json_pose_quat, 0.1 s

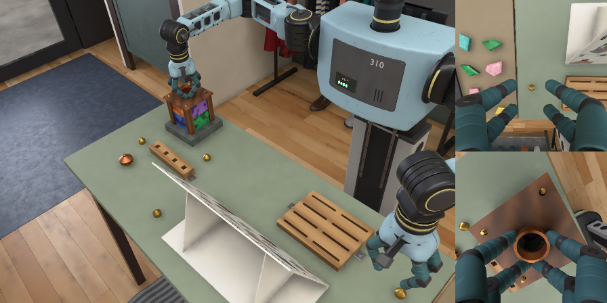R 312 -523 166, -4 -4 -100, -87 50 1, 32, tips 19 -23 131, 19 25 131, -19 8 128, -19 -7 128. L 476 322 251, 0 0 -100, 0 -100 0, 34, tips 19 25 131, 19 -25 131, -19 -25 131, -19 25 131. Base. Camera 902 434 895, -45 -59 -67, -74 67 -10
{"right": {"position": [0.312, -0.523, 0.166], "rotation": [0.026, 0.500, -0.865, 0.010], "gripper": 0.032, "thumb": [0.019, -0.023, 0.131], "index": [0.019, 0.025, 0.131], "middle": [-0.019, 0.008, 0.128], "ring": [-0.019, -0.007, 0.128]}, "left": {"position": [0.476, 0.322, 0.251], "rotation": [0.001, -1.000, 0.000, 0.001], "gripper": 0.034, "thumb": [0.019, 0.025, 0.131], "index": [0.019, -0.025, 0.131], "middle": [-0.019, -0.025, 0.131], "ring": [-0.019, 0.025, 0.131]}, "base": [0.000, 0.000, 0.000]}

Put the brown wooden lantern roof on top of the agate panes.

{"right": {"position": [0.312, -0.523, 0.164], "rotation": [0.025, 0.500, -0.865, 0.013], "gripper": 0.017, "thumb": [0.019, -0.007, 0.125], "index": [0.020, -0.002, 0.120], "middle": [-0.018, 0.004, 0.126], "ring": [-0.018, -0.005, 0.127]}, "left": {"position": [0.476, 0.322, 0.252], "rotation": [0.000, -1.000, 0.000, 0.001]}}
